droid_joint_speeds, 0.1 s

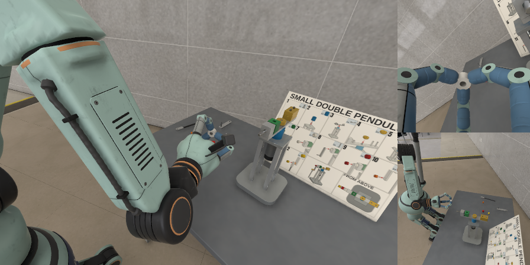R joints 52 16 134 108 90 7, 419 -177 271, 93 38 -2, 9 -28 -95, 14, tips 0 -16 132, 13 7 132, -12 7 132. Torso joints 183. Base. Camera 104 -416 529, 61 56 -56, 69 -72 4

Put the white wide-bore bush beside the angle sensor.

[-0.02, -0.06, 0.06, 0.90, -0.39, -0.55, 1.00, 0.000, 0.000, 0.000, 0.000, 0.000, 0.000, 0.000, 0.000, 0.000, 0.000, 0.000, 0.000, 0.00]
